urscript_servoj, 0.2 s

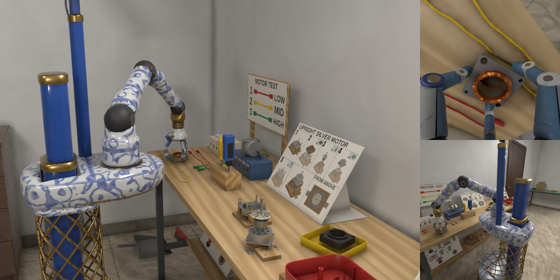R joints -60 58 -17 78 19 47 -61, 416 423 24, 0 -1 -100, -16 99 -1, 79, tips 0 -40 146, 44 24 146, -46 25 146. Torso joints 544. Base. Camera -202 -1609 656, 35 90 -25, 93 -36 0
servoj([-1.0531, 1.0102, -0.2900, 1.3688, 0.3301, 0.8219, -1.0720])
rq_move(114)
set_thumb([0.000, -0.040, 0.146])
set_index([0.044, 0.024, 0.146])
set_middle([-0.046, 0.025, 0.146])
set_torso([0.544])
set_base([0.000, 0.000, 0.0000])

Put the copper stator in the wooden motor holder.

servoj([-1.0558, 0.9967, -0.2930, 1.3720, 0.3252, 0.8327, -1.0684])
rq_move(147)
set_thumb([0.000, -0.017, 0.139])
set_index([0.013, 0.008, 0.138])
set_middle([-0.015, 0.009, 0.139])
